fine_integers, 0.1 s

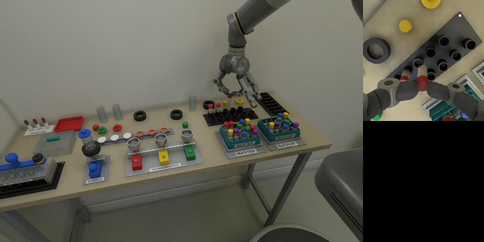R 581 227 109, 1 0 -100, -69 -72 -1, 10, tips 0 -19 158, 30 112 167, 0 14 160, -30 110 169. Base. Camera -103 547 554, 77 -12 -62, -18 -98 -4
58064,22721,10873,-29091,11733,-75,1015,0,-1916,15844,3034,11208,16665,0,1430,16042,-3035,11023,16879,0,0,0

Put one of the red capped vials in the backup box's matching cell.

55001,19266,13581,-29118,11749,-26,0,0,-1588,15652,3034,10403,17159,0,906,15791,-3034,11174,16765,0,1,0
